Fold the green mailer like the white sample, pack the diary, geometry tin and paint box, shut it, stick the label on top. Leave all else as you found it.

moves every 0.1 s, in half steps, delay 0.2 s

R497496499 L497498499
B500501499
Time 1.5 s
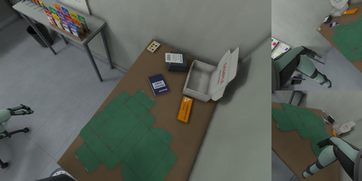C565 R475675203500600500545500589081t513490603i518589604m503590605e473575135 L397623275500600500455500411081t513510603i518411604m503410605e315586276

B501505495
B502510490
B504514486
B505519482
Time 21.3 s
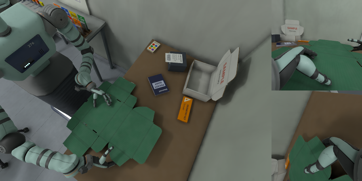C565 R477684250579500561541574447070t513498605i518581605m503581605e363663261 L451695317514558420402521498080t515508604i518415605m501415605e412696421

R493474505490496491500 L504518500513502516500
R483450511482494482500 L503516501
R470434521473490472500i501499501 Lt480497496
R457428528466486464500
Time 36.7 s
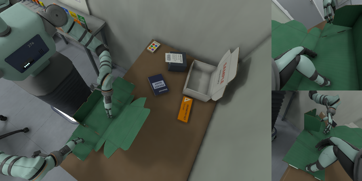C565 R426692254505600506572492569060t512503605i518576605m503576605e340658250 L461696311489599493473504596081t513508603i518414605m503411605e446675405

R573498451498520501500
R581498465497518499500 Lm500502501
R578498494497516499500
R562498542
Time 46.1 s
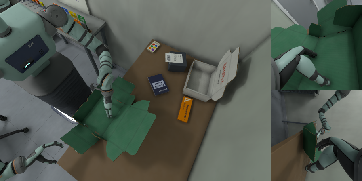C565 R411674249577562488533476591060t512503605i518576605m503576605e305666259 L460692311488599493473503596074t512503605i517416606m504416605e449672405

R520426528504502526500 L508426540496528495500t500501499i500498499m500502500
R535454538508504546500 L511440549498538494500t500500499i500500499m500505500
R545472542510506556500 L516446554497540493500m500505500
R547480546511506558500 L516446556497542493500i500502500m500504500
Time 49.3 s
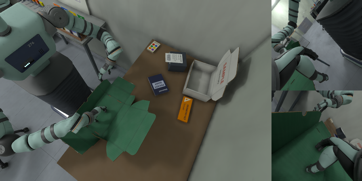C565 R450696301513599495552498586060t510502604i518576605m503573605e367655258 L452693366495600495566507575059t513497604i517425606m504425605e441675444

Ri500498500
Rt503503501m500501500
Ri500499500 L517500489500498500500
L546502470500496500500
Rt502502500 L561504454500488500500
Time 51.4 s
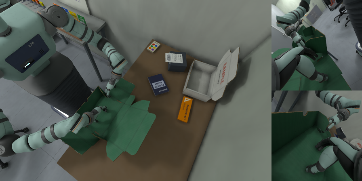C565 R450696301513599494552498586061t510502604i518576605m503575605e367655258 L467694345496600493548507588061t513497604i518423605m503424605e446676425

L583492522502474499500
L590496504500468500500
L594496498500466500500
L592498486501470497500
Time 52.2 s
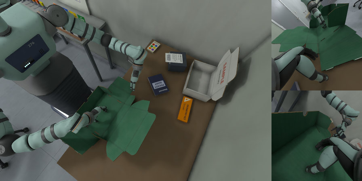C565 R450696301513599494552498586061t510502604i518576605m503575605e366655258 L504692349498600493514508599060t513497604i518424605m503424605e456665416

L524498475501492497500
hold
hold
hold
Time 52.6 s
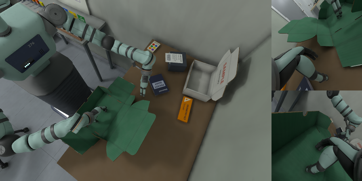C565 R450696301513599494552498586061t510502604i518576605m503575605e367655258 L513692342499600493506507600060t513497604i518424605m503424605e458660408

L477500464
L455500436
L440500464500502500500e477534496
L432502508500504500500
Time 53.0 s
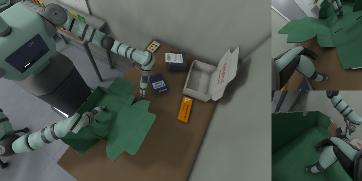C565 R450696301513599494552498586061t510502604i518576605m503575605e366655258 L510693337499600493506507600060t513497604i518424605m503424605e457662406

L432504530498510501500
L430508531500514500500
L428508519501520502500
L427506506501526502500
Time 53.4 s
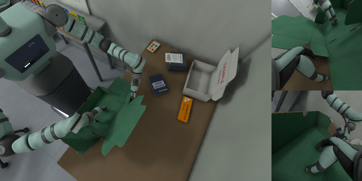C565 R450696301513599494552498586061t510502604i518576605m503575605e366655258 L496693338500600493511507599060t513497604i517424605m503424605e451671415

L429502486501524502500
L437500467501518502500
L453498448e490508461
L469498435500504500500
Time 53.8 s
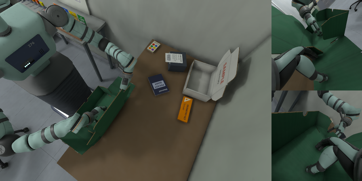C565 R450696301513599494552498586061t510502604i518576605m503575605e366655258 L480694338498600493527507596060t513497604i518424605m503424605e448674417

L495498429m501500500
L515498436
L515498462
L503498492
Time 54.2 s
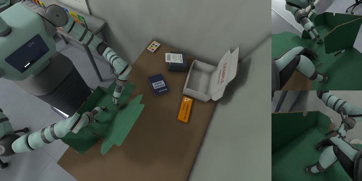C565 R450696301513599494552498586061t510502604i518576605m503575605e367655258 L476694324498600493530507595060t513497604i518424605m504425605e448673404

L492496533m499497500
L487498568
L505498582500498500500
L529498581e502502558
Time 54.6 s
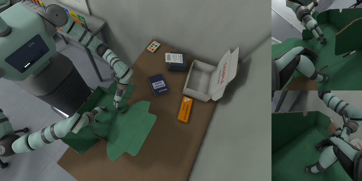C565 R450696301513599494552498586061t510502604i518576605m503575605e367655258 L476694326498600493530507595060t513497604i518424605m504424605e448674410

L533492581501502502500e506494552
L528482579501508502500m500501500e510486552
L524460570500508500500e520474548
L520444554502506499500e525466540
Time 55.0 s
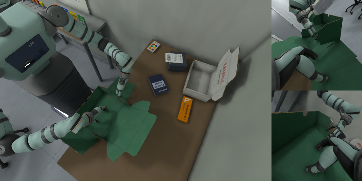C565 R450696301513599494552498586061t510502604i518576605m503575605e366655258 L481693344498600493530508595060t513497604i518424605m503424605e449673423

L510460530e517476521
L503484507
L500496500501500502500
L499500498
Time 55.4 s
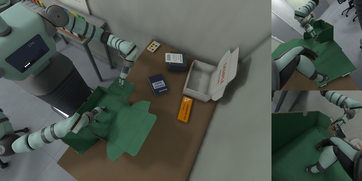C565 R450696301513599494552498586061t510502604i518576605m503575605e367655258 L484685354498600493534507594060t513497604i518424605m503424605e452669429

L499494498t500497500i500504500m500503500
L499460492t500495500i500506500m500505500
L497430482499502498500t500495500i500506500m500505500
L493444455497510488500t500499500i500501500m500501500
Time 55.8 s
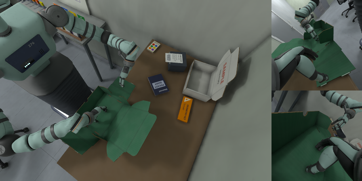C565 R450696301513599494552498586061t510502604i518576605m503575605e367655258 L484683354497600493534507594057t513496604i518426605m503426605e454667429

L487472425496516476500t500491500i500506500m500503500e510496435
L483486412495520472500t500498500i500501500e501506422
L483496410494520474500t500493500i500505500
L485514415495516478500t500501500i500499500
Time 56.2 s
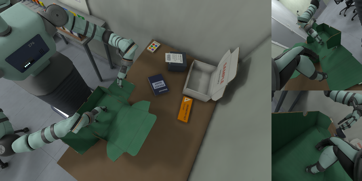C565 R450696301513599494552498586061t510502604i518576605m503575605e367655258 L483673342509599491542504590046t513490605i518432605m503430605e457664417

L486528428498510484500
L492520458
L497506486
L500500500497500499500
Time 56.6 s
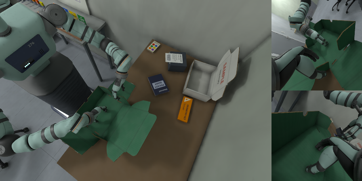C565 R450696301513599494552498586061t510502604i518576605m503575605e367655258 L480677325521597487552500585044t513489605i518432605m503431605e454665406

hold
L500500500500500500500
L500502500t500497500i500503500m500503500
L504514498t500495500i500505500m500505500
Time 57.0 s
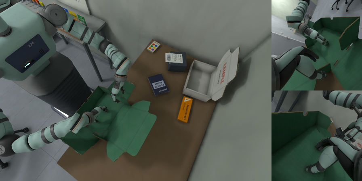C565 R450696301513599494552498586061t510502604i518576605m503575605e366655258 L480677324522597486552500585045t513489604i518432605m503431605e454666406

L507528495i500505500m500505500
L507534495t500496500i500505500m500505500
L507532495t500496500i500505500m500505500
L505518496t500496500i500505500m500505500
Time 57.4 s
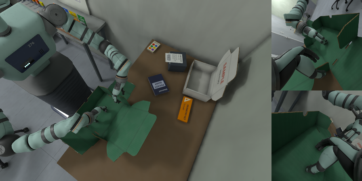C565 R450696301513599494552498586061t510502604i518576605m503575605e367655258 L481682324522597486552500585036t513485605i518436605m504436605e452668405

L501504497t500496500i500505500m500505500
L497498497t500496500i500505500m500505500e496504491
L497498497t500496500i500505500m500505500
L498498496t500495500i500505500m500505500
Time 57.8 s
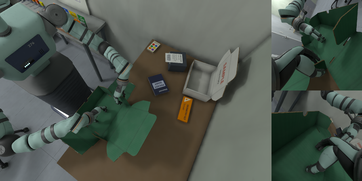C565 R450696301513599494552498586061t510502604i518576605m503575605e367655258 L481685323522597486552500585026t513481605i518443605m504442605e451669404

L498498496t500495500i500505500m500505500
L498498496t500495500i500505500m500505500
L498498496t500495500i500505500m500505500
L497500497t499495500i500505500m500506500
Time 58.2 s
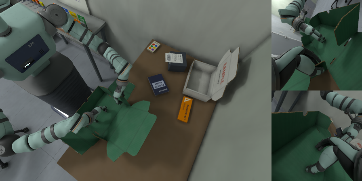C565 R450696301513599494552498586061t510502604i518576605m503575605e367655258 L481685322522597486552500585015t513476605i518449605m504448606e451669404

L497500497t499495500i500505500m500506500
L498498496t500495500i500506500m500506500
R499514498503500501500 L497498497t500494500
R501512497506500509500 L487504505t500498499i500503499m500501499
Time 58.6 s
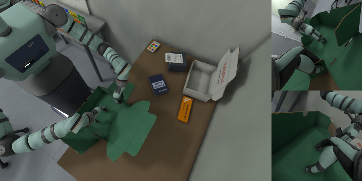C565 R450696301513599494552498586061t510502604i518576605m503575605e367655258 L480685322522597486552500585003t513470605i518454606m504455606e451669403

R502512495511500515500 L479512513t501487495i499508496m500504497
R502512495513500516500 L476518514t503476488i498515492m500508495
R503512497516500517500 L477520514t505468482i498518489m501510494
R500512496518498518500 L479524511t505469483m501509495
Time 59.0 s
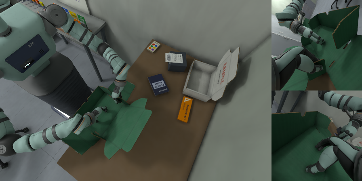C565 R451696300505600499552499585061t511502604i518575605m503575605e370654259 L477687323522597486552500585000t512469605i518459605m503458605e449672406

R500512496519498520500 L482528509i498520489
R500512496519500520500 L488532507
R503512497521500520500 L493534505
R503514497522498521500 L496524502
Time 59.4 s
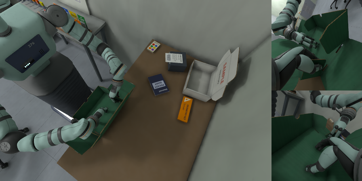C565 R451696300490599510552497585060t512502604i518575605m503576605e375652262 L473692326523596486552500585000t512467604i517457605m501458604e446676409

R502514495520498522500 L498518501
R501516497514500514500t501501501i500501500
Rt501501501
R492514501497502488500
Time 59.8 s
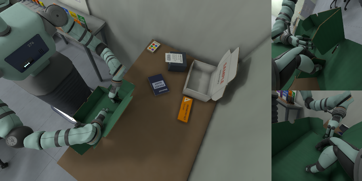C565 R452695300474594521552495585061t513502604i518575605m504576605e382650267 L473694326523596485552500585000t511467604i517457605m501458604e445677410

R488516503486502477500
R488516503482502473500
R489516505483502470500t501502500
R489516505483502470500t501502501
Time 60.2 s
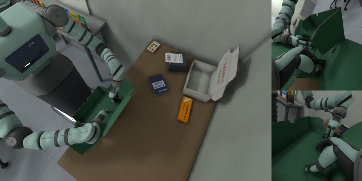C565 R452695300484598513552497586061t512502604i518576605m504576605e376651263 L473694326523596485552500585000t511467604i517457605m501458604e445677410

R490514502484502472500
R494514500491500482500t502503501
hold
Rt503503500
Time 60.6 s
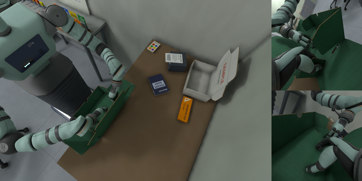C565 R451696301504600498552499585061t511502605i518576605m503576605e370654259 L473694326523596485552501585000t511467604i517457605m501458604e445677410

hold
R497506499t504501500i500502500m500502500
R497472499
R497432499t505500500
R496406502t500498500
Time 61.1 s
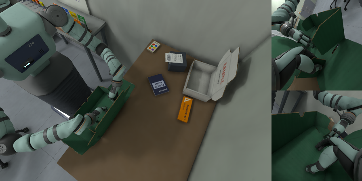C565 R450695300505600498552499586061t512503604i518577605m503577605e369653258 L473694326523596486552500585000t511467604i517457605m501458604e445677410

R490406506504500498500t498498500
R472428511518502491500
R454452514534504484500
R440472518543506478500
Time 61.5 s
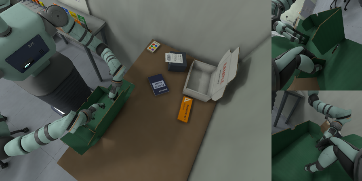C565 R449676301507600501552495585064t514501605i518578605m503578605e367645253 L473694326523596486552500585000t511467604i517457605m501458604e445677410

R434484523547506477500
R432492530545506477500
R435500537539504480500
R439512551523502488500
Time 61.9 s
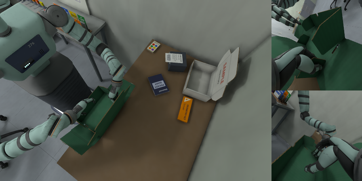C565 R436671307524592531552461576064t513501605i518578605m503578605e346657251 L473694326523596486552500585000t511467604i517458605m502458604e445677410

R441526563
R455544559503500501500
R472560548
R491570532
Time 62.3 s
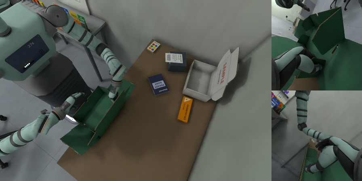C565 R423674319532585542550447569064t513501605i518578605m503578605e334667255 L473694326523596486552500585000t511467604i517457605m501458604e445677410

R503568518
R505542507
R503514501
hold
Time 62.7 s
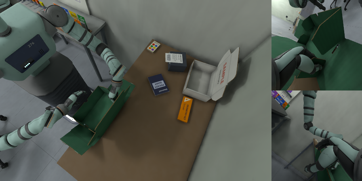C565 R421689325531585543550447568064t513501605i518578605m503578605e332674261 L473694326523596486552500585000t511467604i517458605m501458604e445677410

hold
R512500493 L498516501501500497500
R526502485 L496516502500500494500
R529502482 L496516502499500492500e481516501
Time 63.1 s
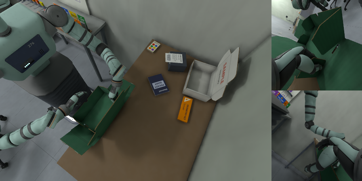C565 R422690325531585543550447568064t513501605i518578605m503578605e333674261 L473694326523596486552500585000t511467604i517458605m501458604e445677410

R529500482 L496516502499498492500
R529498482 L496516502501498491500
R529496482 L495516504501498491500
R529496482500500500500 L495516504498500490500
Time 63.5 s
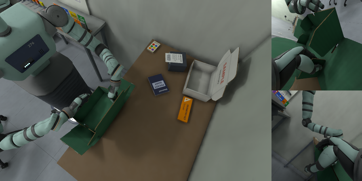C565 R428690321531585543550447569064t513501605i518578605m504578605e338673261 L473694326531594484551498586000t511467604i517458605m501458604e442679411

R528496484 L494516502498500490500
R518496491m499498500 L494518502498498484500
L494518502495496476500
Rm498499501 L494518502491496473500
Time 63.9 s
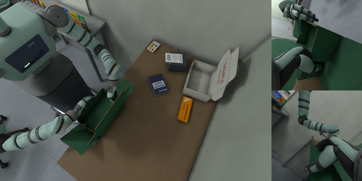C565 R434690317531585544549447569064t513501605i518578605m505578605e342673261 L472694326539590482550495587000t510467604i517458605m501458604e440682413

Rm497499501 L494518502491496471500
L494518502492496471500
Rm497500500 L496516502492496471500e456526514
Rm496500500 L499514503495498483500
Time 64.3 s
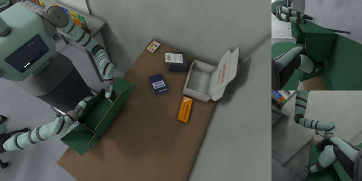C565 R434689317531585543549447569064t513501604i518578605m505577606e342673261 L472695326558579478545492589000t509467603i517458605m501458605e433687416

L499512503
hold
Rm496501499
R497498497t500503500i500496500m498498499
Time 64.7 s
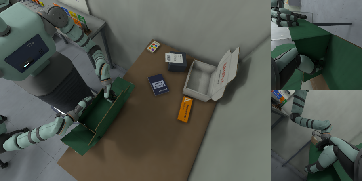C565 R434689317531584543549446569064t513501604i518578605m504577606e342672261 L472695326565572476543491590000t509467604i517458605m501458605e429689417

R463486489t500508500i500491500m499492500
R427474476498500501500t500512500i500487500m500488500
R417470456491498495500t500512500i500487500m500488500
R428468439487498488500t500511500i500493500m500490500
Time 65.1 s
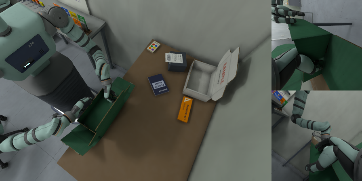C565 R426687314531585543549447569049t513508605i518569605m503570605e334670258 L472695326565572476543491590000t509467604i517458605m501458605e429689417

R438468428481500484500t500503500i500495500m500495500e422466482
R445468423478500483500t500503500i500497500m500496500
R448470420478498483500t500499500i500499500m500499500
R448470420478498483500t500508498i500495499m500497499
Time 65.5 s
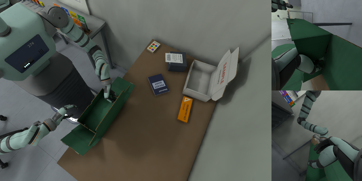C565 R412680298541586531543452576032t513516605i518561605m503561605e316662254 L472695326566572476543491590000t509467604i517458605m501458605e429689417

R450470419477498481500t500502500i500499500m500499500
R453474418477498481500t500505500i500497500m500498500
R466490412478500483500t501510498i500493499m500496499
R484508407479500485500t500499500i500501500m500501500
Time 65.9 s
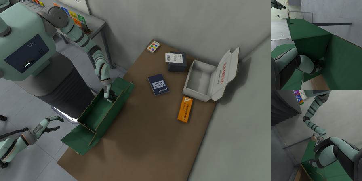C565 R402674279553583517536460584026t513520604i518558605m503559605e301655254 L472695326566572476543491590000t509467604i517458605m501458605e429689417

R497520404481498486500
R508528408481500486500
R525532423485500489500
R539530441488500492500
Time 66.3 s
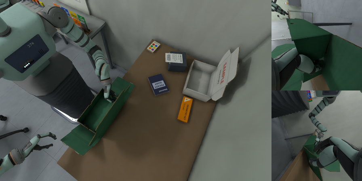C565 R401678258562578506531468590026t513520604i518559605m503559605e300657256 L472695326566572476543491590000t509468604i517458605m501458605e429689417

R550526464
R558522483
R560520493
R555516497
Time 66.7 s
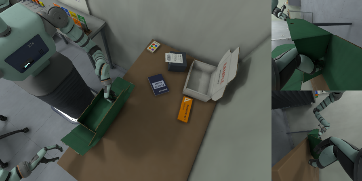C565 R411684249565576503530471591028t513519604i518559605m503560605e312662254 L472695326566572476543491590000t509468604i517458605m501458605e429689417

R534508499
R511502500
hold
hold
